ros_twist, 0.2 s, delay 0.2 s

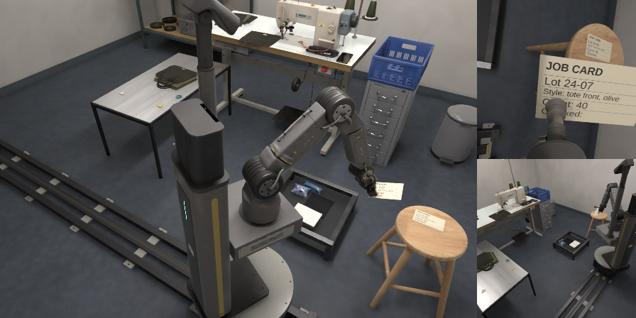R 564 -104 151, 54 -11 -83, 68 -52 51, 0. Base. Camera -430 -730 1191, 37 68 -64, 88 -48 0

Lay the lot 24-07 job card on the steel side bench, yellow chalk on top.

twist: {linear: {x: 0.000, y: 0.000, z: 0.000}, angular: {x: 0.00, y: 0.00, z: 0.00}}
gripper: {position: 0.000}
cmd_vel: {linear: {x: -0.101, y: 0.204}, angular: {z: 0.19}}
